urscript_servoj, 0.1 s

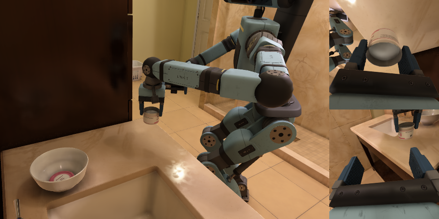R joints 53 -5 -81 86 -63 17 -63, 405 335 992, -17 98 0, 98 17 0, 94. L joints 20 86 -25 112 85 -87 -56, 452 560 976, -1 0 -100, 98 17 -1, 62. Torso joints 289. Camera 245 1368 1396, 17 -88 -44, -97 -22 6
servoj([0.9269, -0.0813, -1.4217, 1.4969, -1.1056, 0.2882, -1.1080]) # right
rq_move(1) # right
servoj([0.3482, 1.5033, -0.4420, 1.9561, 1.4827, -1.5122, -0.9830]) # left
rq_move(86) # left
set_torso([0.289])

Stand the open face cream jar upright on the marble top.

servoj([0.9246, -0.0824, -1.4193, 1.4953, -1.1047, 0.2913, -1.1113]) # right
servoj([0.3480, 1.4425, -0.4579, 1.8618, 1.4237, -1.5059, -1.0498]) # left
rq_move(112) # left
